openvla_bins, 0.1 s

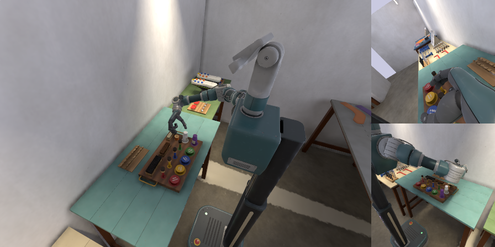R -34 37 1110, 52 80 -30, -81 35 -47, 60, tips 15 10 124, 24 84 125, 6 84 125, -10 41 66, -22 40 59. Base. Camera 1754, 3 -76 -64

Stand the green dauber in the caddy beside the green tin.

128 126 127 128 128 128 158 128 128 128 128 128 128 128 128 128 128 128 128 128 128 128 128 128 128
